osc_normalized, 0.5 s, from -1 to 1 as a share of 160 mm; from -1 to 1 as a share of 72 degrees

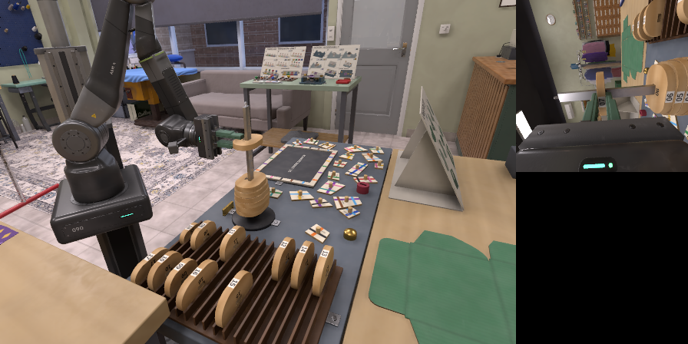R 352 362 221, 82 58 0, 0 0 -100, 13. Base. Camera 998 94 464, -81 40 -43, 46 89 -5

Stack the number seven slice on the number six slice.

[0.000, -0.001, -0.402, 0.000, 0.000, 0.000, 1.00, 0.000, 0.000, 0.000]
